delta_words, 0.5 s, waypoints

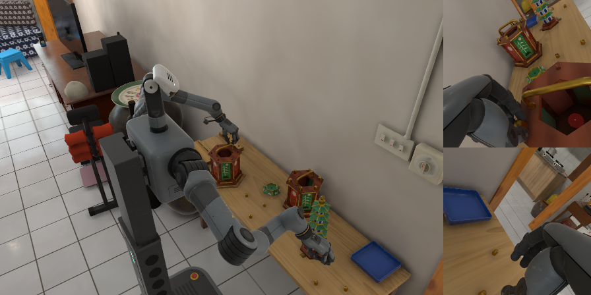R 326 1180 861, 5 100 -1, 89 -5 -46, 38, tips 17 20 123, 26 74 125, 6 74 124, -13 40 67. L 0 1154 1611, 4 100 -2, -88 4 48, 6, tips 17 -36 123, 25 -60 124, 6 -57 125, -14 -43 57. Base. Camera 1345, -3 59 80, 100 4 0

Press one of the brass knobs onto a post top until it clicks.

R right 0 close 1t499501500i500500500m500499500r500500499 L down 5 tipaway 0 close 6t503475489i499515494m500513494r500500500 B500500500
